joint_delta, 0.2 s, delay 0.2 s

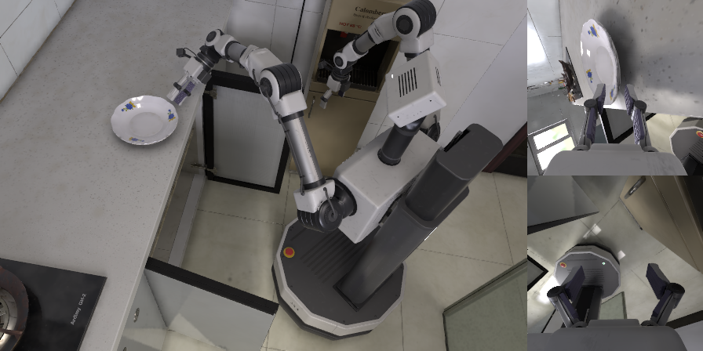R joints 155 -1 126 1 -29 0, 437 -247 700, -1 0 -100, 0 -100 0, 96. L joints 135 -10 64 133 84 -160, 652 331 887, -3 82 -57, 2 -57 -82, 32. Torso joints 339. Camera -174 810 1832, 37 -44 -82, -66 -74 10

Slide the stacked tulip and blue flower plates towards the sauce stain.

L498518525482477515500
